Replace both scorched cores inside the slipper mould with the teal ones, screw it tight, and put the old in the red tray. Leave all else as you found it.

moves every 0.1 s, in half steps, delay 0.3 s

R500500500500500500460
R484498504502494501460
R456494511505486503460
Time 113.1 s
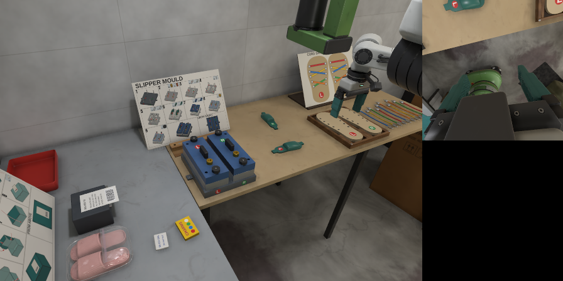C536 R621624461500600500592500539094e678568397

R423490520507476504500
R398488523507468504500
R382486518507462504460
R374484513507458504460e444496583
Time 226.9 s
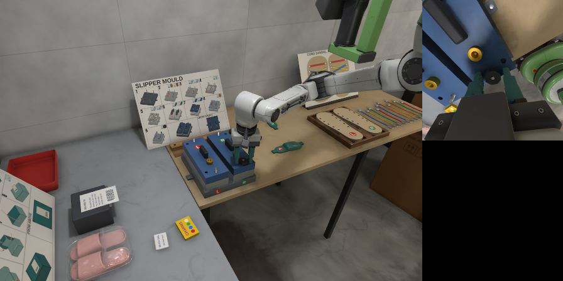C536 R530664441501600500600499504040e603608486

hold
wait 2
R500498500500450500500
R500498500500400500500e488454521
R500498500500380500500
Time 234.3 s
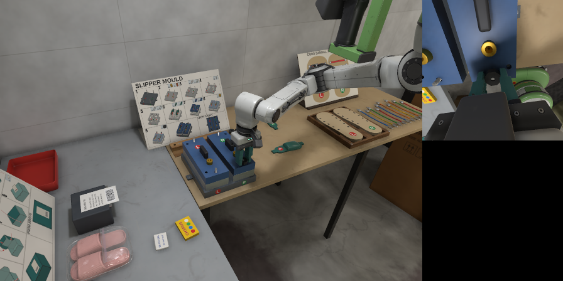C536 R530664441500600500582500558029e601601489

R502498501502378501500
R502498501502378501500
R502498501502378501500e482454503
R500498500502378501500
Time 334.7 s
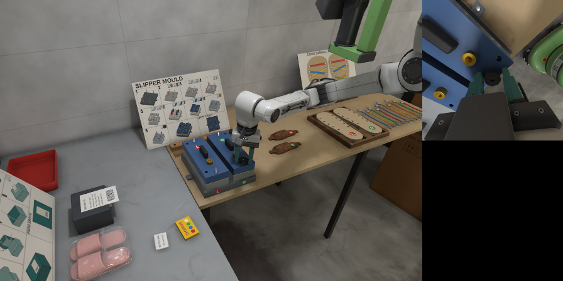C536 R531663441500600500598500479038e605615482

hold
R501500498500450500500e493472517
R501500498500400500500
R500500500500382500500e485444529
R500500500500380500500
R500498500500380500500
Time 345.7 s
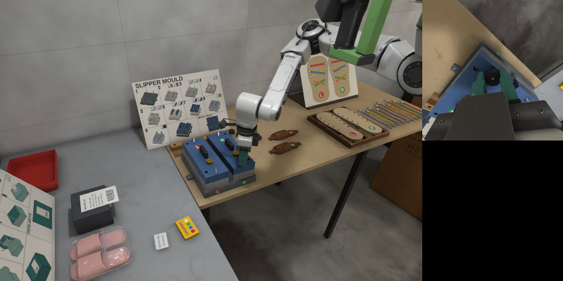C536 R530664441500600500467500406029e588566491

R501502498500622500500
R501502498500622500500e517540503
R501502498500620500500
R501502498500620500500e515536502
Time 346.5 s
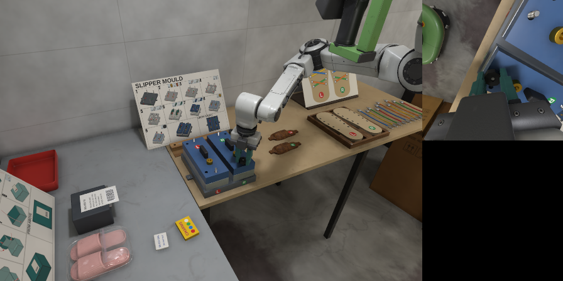C536 R530664441500600500415500553029e595582492

R500502500500620500500e517546491
R500502500500622500500
R500502500500622500500e517550487
R500502500500622500500
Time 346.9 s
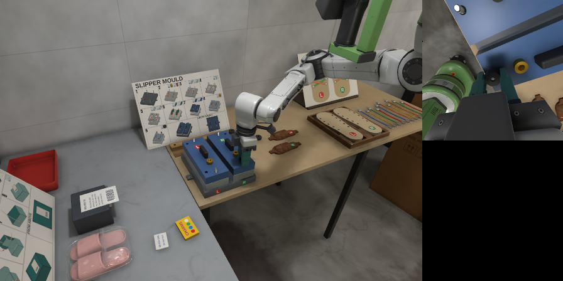C536 R530664441500600500488500599029e598591491

R500502500500622500500e516552481
R500502500500620500500
R500502500500616500510e515552474
R502502501500598500509
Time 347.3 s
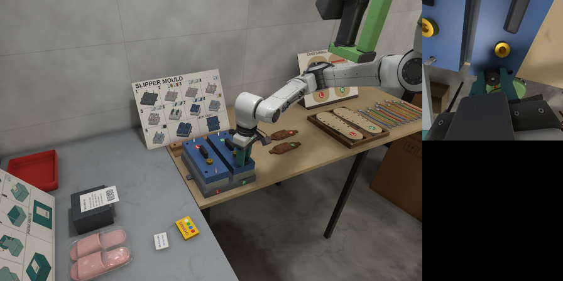C536 R530664440500600500570500571029e602602488

R502502501500572500500
R502502501500538500500
R500500500500512500500
hold
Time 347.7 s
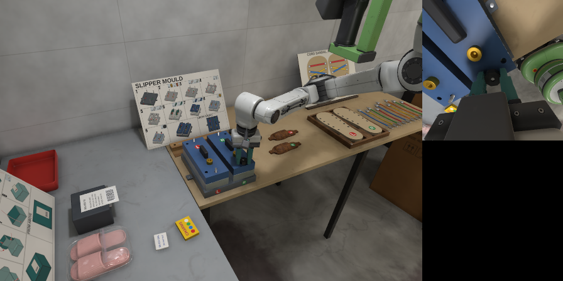C536 R530664440500600500600500497029e605612483

hold
hold
hold
R500500500500450500500e493472517
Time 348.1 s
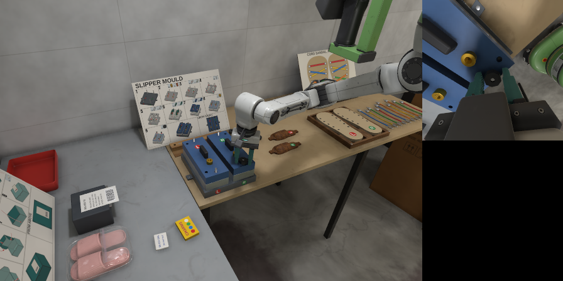C536 R530665441500600500598500480038e605615482

R500500500500402500500
R500498500500382500500e484442530
R501498498500380500500
R500498500500380500500e485446521
R501500498500380500500
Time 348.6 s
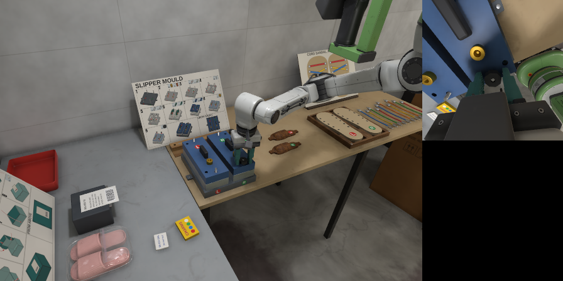C536 R530665441500600500597500526038e604610485

R501500498500380500500e484448516
R501498498498380499500
R500498500500380500500
R500498500500380500500e483452509
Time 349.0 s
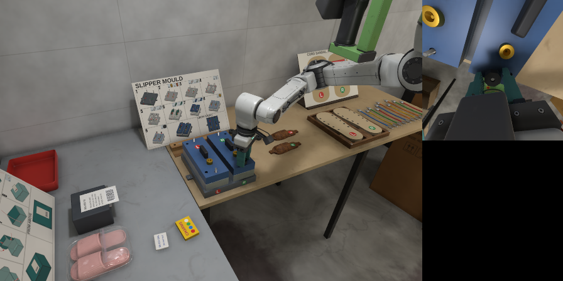C536 R531665440500600500540500592038e601599489

R500500500500380500500
R499498502500380500500e482454503
R500498500500380500500
R500498500500380500500e480458498
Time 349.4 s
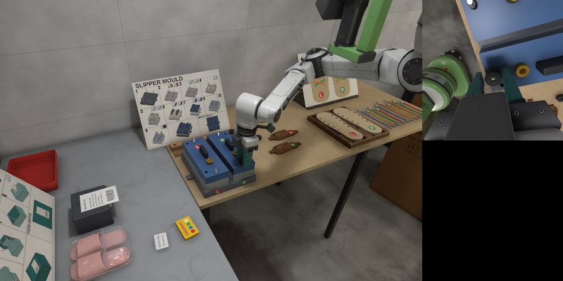C536 R530665440500600500453500588038e597588492

R501500498500380500500
R500500500500380500500e481460496
R500500500500380500500
R500498500500380500500e482462494
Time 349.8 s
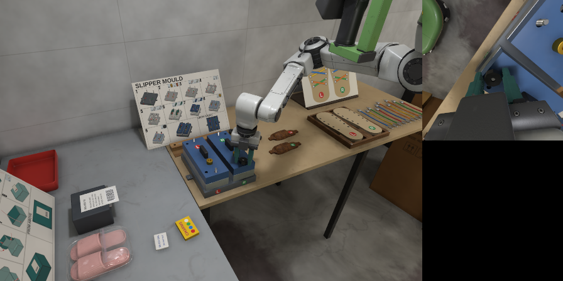C536 R530665441500600500402500519038e594579492

R500498500500380500500
R500498500500380500500e485464494
R501500498500380500500
R500498500500380500500e483468493
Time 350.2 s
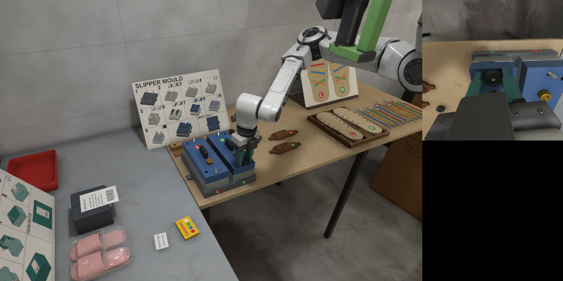C536 R530665441500600500424500435038e590571492

R500498500500380500500
R500498500500384500482e484466488
R500500500500404500500
R500498500500430500500
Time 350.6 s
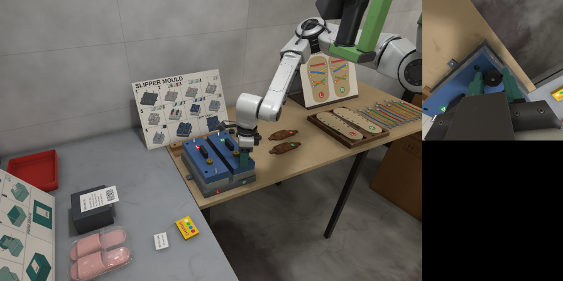C536 R530664440500600500503500400038e587564490

R500500500500462500500
hold
R500500500500498500500
hold
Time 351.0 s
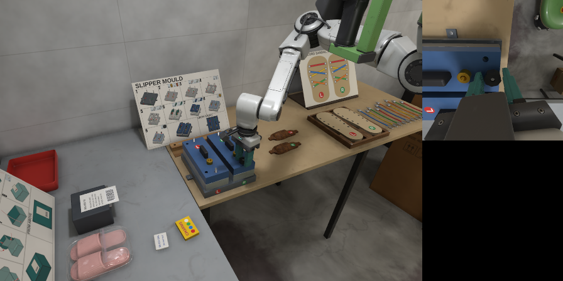C536 R530665441500600500562500422035e584558488

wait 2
R501500498500550500500e506510506
R500500500500600500500
R500500500500620500500e513528510
R500500500500620500500
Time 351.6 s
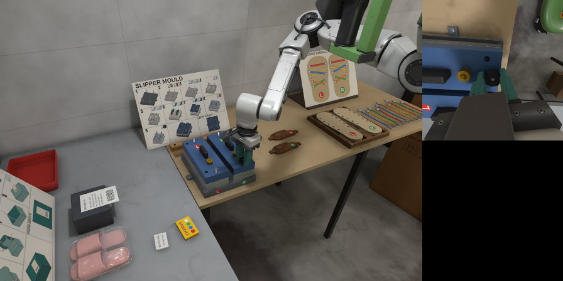C536 R530665441500600500564500423029e584558488

R500500500499620502500e514532508
R500500500499620502500
R500500500499620502500e515536506
R500500500499622502500
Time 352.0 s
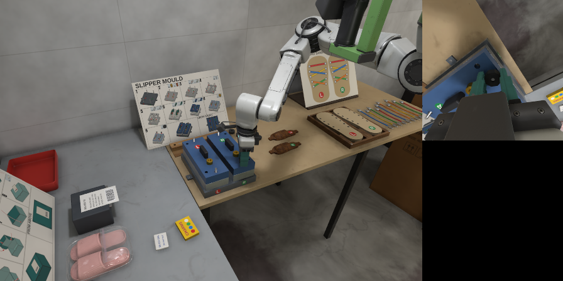C536 R530665441500600500489500401029e587564490

R500500500499620502500e518534508
R500500500499620502500
R500500500500620500500
R500500500500620500500e519538504
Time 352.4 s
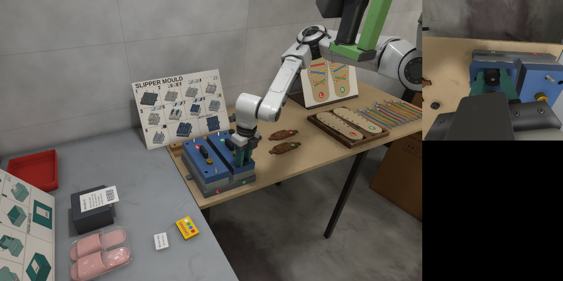C536 R530665441500600500415500447029e590571492

R500500500502620501500
R500500500502620501500
R500500500502622501500e517540499
R502500501502620501500
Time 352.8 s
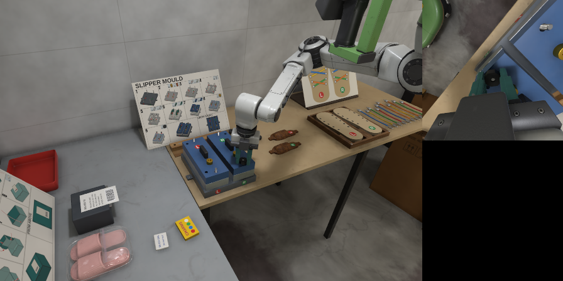C536 R530665441501600500405501533029e593579492

R502500501500620500500
R502500501500620500500e517546491
R501500498500620500500
R501500498500620500500e514546488
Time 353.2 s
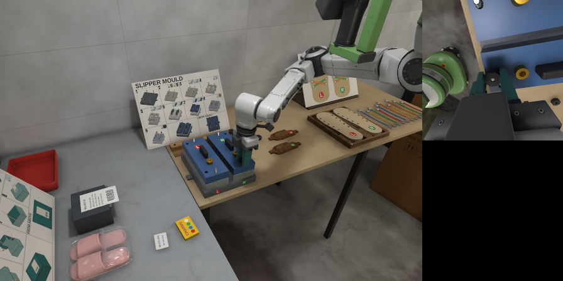C536 R530665441500600500467500594029e597589492

R501500498500620500500
R503500499500620500500
R503500499500620500500e515550479
R501500498500616500510
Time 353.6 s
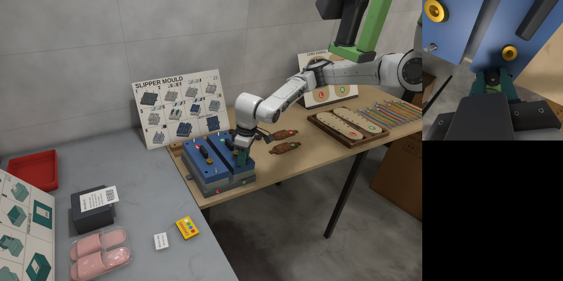C536 R530665441500600500553500585029e601599489

R501500498500596500509
R501500498500570500500e507530483
R502500501500538500500
hold
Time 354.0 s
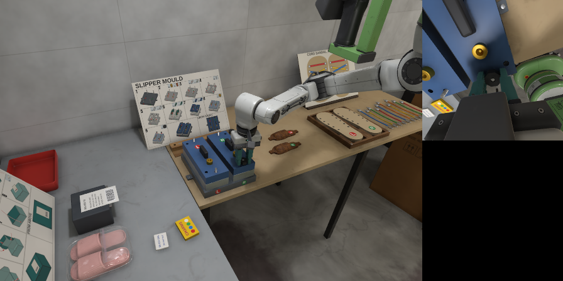C536 R530665441500600500597500523029e604610485

R501498498500502500500
hold
hold
R500500500
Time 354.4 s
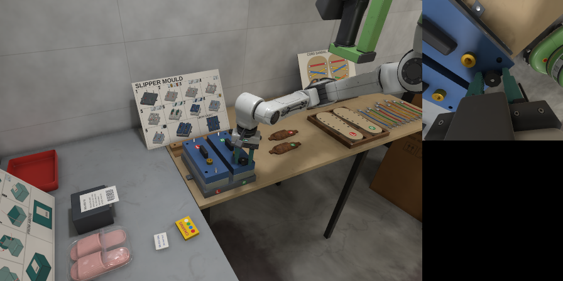C536 R531665441500600500598500480038e605614483

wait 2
R500500500500454500500
R500500500500406500500e488456523
R500498500500388500500
R500498500500388500500e484448523
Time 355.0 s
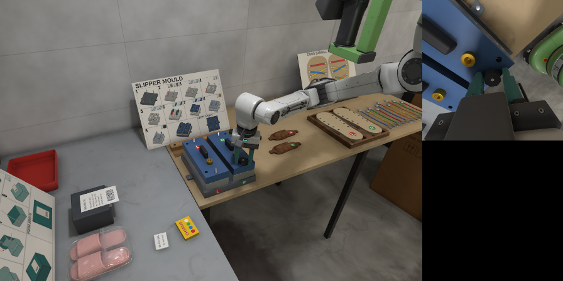C536 R531665441500600500598500480038e605614482

R500500500500388500500
R500498500500388500500e483448518
R501498498500388500500
R500498500500388500500
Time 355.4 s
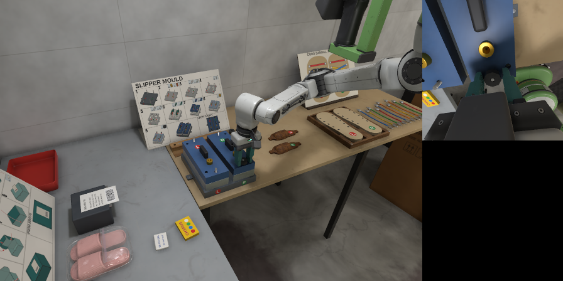C536 R530665441500600500585500552038e602605487

R500500500500388500500e483456509
R500498500500388500500
R500498500500388500500e483454506
R500498500500388500500
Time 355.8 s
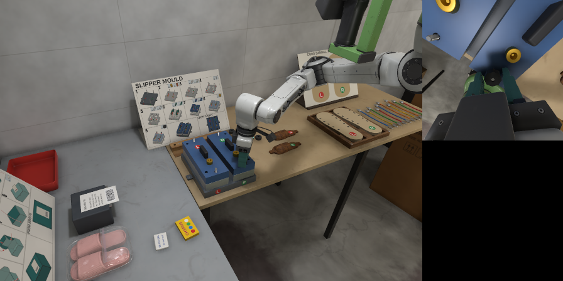C536 R531665441500600500518500598038e599595491

R500500500500388500500
R501500498500388500500e483456501
R500500500500388500500
R500498500500388500500
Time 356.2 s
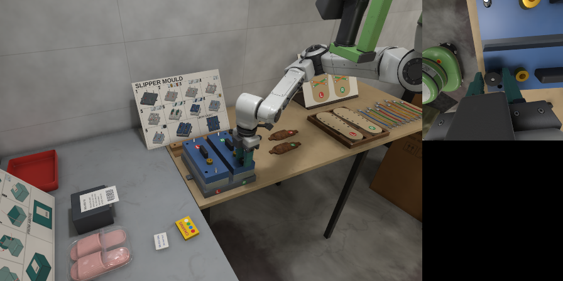C536 R530665441500600500439500579038e596585492

R500498500500388500500
R500498500500388500500e481464493
R500498500500388500500
R500500500500388500500e483466493
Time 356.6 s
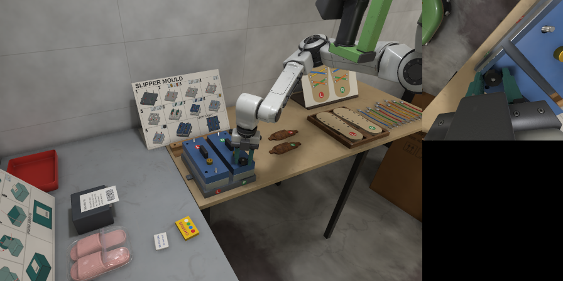C536 R530665441500600500400500508038e593577492

R500500500500388500500
R500498500500392500500e482466492
R500500500500414500500
R501498498500440500482
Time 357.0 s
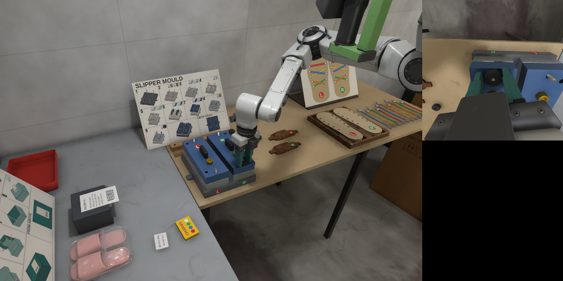C536 R530665441500600500427500431038e589569491

R500496500499468502500
hold
R500500500500498500500
hold
